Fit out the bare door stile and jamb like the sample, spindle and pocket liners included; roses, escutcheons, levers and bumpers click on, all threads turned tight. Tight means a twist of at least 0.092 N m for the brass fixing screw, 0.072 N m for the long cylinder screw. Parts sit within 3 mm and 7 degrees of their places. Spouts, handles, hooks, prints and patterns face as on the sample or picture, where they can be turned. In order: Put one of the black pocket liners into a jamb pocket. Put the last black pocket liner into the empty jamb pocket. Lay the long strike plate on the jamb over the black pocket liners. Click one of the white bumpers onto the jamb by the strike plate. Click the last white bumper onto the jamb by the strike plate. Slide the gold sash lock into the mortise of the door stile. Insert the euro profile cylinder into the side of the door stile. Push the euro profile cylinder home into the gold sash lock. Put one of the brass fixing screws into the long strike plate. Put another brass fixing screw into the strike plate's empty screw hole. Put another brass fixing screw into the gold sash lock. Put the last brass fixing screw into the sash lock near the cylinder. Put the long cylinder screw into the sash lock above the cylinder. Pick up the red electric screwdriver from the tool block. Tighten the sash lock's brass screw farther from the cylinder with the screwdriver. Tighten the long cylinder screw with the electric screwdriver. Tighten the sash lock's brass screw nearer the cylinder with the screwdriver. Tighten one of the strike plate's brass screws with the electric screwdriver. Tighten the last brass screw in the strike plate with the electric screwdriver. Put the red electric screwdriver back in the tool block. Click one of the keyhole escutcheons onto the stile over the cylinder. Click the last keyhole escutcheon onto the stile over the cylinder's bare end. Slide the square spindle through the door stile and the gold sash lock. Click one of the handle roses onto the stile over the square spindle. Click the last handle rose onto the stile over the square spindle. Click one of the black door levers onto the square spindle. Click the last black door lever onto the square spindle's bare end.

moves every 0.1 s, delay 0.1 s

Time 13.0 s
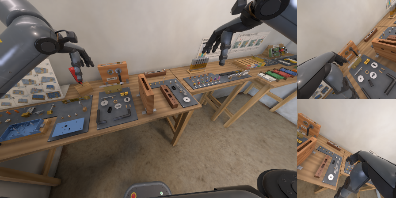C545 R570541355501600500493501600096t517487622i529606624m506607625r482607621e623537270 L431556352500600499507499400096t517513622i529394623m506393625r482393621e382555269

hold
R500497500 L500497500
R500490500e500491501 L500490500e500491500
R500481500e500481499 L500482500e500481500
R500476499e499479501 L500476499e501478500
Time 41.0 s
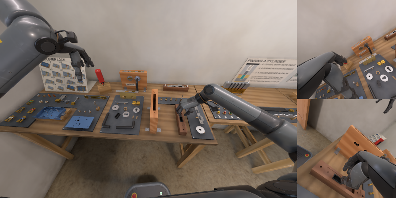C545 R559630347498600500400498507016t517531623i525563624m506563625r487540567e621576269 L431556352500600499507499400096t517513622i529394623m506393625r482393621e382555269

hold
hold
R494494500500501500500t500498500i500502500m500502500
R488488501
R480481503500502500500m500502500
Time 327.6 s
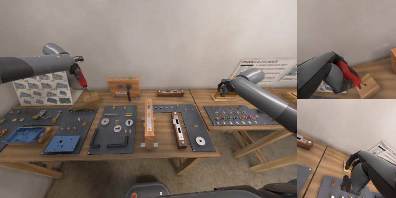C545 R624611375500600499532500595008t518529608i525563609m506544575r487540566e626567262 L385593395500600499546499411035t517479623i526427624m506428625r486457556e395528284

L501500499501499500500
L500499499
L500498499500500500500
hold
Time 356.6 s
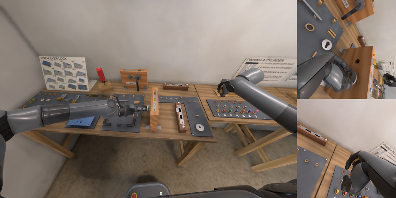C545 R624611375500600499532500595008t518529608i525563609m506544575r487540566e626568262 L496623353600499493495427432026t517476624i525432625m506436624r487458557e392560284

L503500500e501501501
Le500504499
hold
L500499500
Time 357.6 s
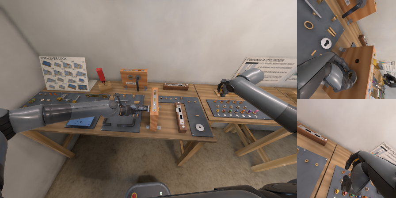C545 R623611375500600499532500595008t518529608i525563609m506544575r487540566e625568262 L497623353600499493495425434026t517476624i525432625m506436624r487458557e393560285

L502500500
L501501500
L501501499
L502500499
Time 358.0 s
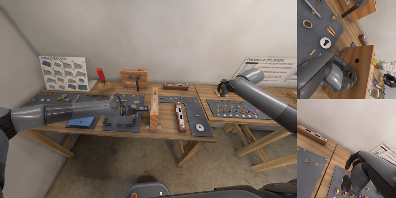C545 R623612375500600499532500595008t518529608i525563609m506544575r487540566e625568262 L498623353600499493495425434026t517476624i525432625m506436624r487458557e393560286

L502499500
L502499500
L502500500t501493498i499507498m500501499r500499500
L502500499t501491498i499508498
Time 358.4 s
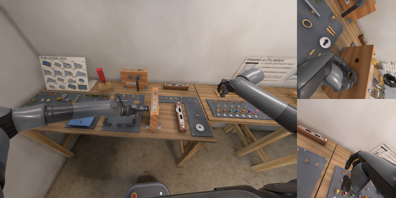C545 R623611375500600499532500595008t518529608i525563609m506544575r487540566e626568262 L498623353600499493495425434026t516476624i525432625m506436624r487458557e394560286

Lt501489498m500502500
Lt501494499i499507499m500500501r500500499
L500500500
Lm500499500
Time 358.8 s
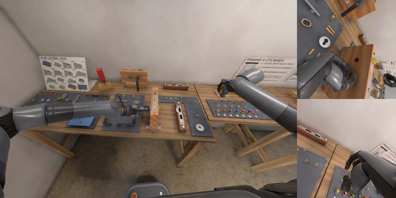C545 R623611375500600499532500595008t518529608i525563609m506544575r487540566e625568262 L499623353600499493495425434025t516476624i525432625m506437624r486457557e394560286

L502500500r500500501
L505500500
L507499500
L508499499t501491498i499506498m500501500
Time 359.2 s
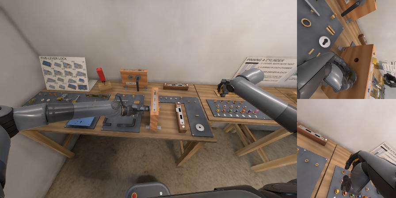C545 R624611375500600499532500595008t518529608i525563609m506544575r487540566e626568262 L499623353600499494495425434026t516477624i525433626m506436624r486457557e395559287

L510499499t502489498i499507498r500500499
L512499498t502488497i499508497m500502499
R503501499 L512499498t502486497m500502499
L512499498t502484497i499509498m500503499
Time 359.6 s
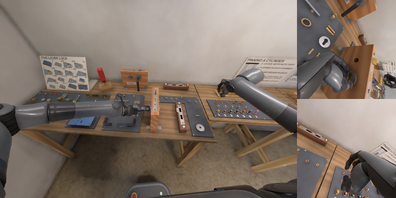C545 R624611375501600499532500595008t518529608i525563609m506544575r487540566e626568262 L501624353600499494496425434026t516477624i525434625m506437623r486457557e396558288

Lt502483496
R504501500
L512499498
L514499498
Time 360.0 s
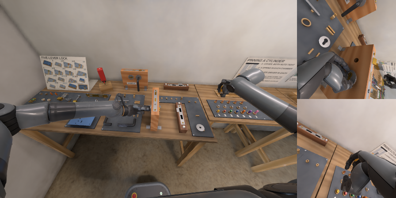C545 R624611375501600499532500595008t518529608i525563609m506544575r487540566e627567262 L501624353600499494496425434024t515477624i525433625m506440622r486457556e397559288

L516499498
L518499498
R503502501 L519499497
hold
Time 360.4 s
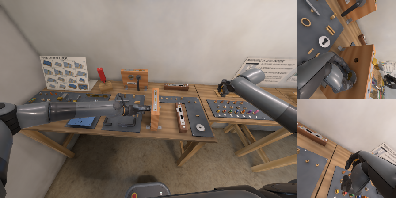C545 R625611375501600499532500595008t518529608i525563609m506544575r487540566e627567262 L502624353600499495496425434025t515478624i525435625m506440622r486457556e398558289

hold
L518498497
R505503500
L517498497
L511498497t503486498i500504499m500497501r500501502
L503498498t502494499i500498500m500492502r500501505
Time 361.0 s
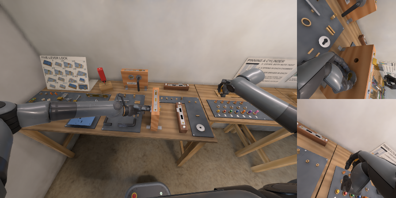C545 R624611375501600499532500595008t518529608i525563609m506544575r487540566e627567262 L502624353600499495496425434025t515479624i525435625m506440622r486457556e398558289

L497499499t502500500i501494500m500488502r500503507
L491499500t502502500i501494500m500490502r500502507
R498499501 L486500501i501494500m500490501r500500506
R496499502 L485500501i500498500m500497500r500500504
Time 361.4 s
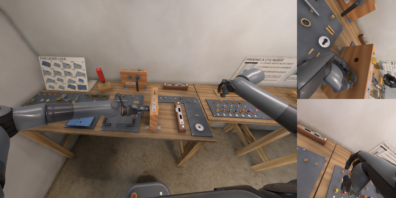C545 R624612375500600499532500595008t518529608i525563609m506544575r487540566e625567262 L498623353600500494496425434031t517477623i526430625m506430624r487460563e393560286

R496500502 L489500500
L495500500m500501500
L499500500m500501500
hold
